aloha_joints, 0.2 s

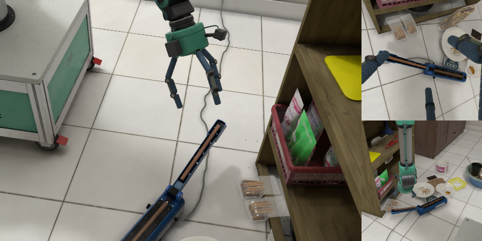R joints 11 71 30 79 34 -35 102, 720 -232 323, 42 -41 -81, 41 -71 57, 128. Torso joints 24. Camera 696 -1045 1060, -3 70 -71, 99 12 8
[0.194, 1.231, 0.521, 1.374, 0.590, -0.615, 1.779, 1.00, 0.024]

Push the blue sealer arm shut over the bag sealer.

[0.138, 1.323, 0.488, 1.285, 0.663, -0.606, 1.726, 1.00, 0.024]
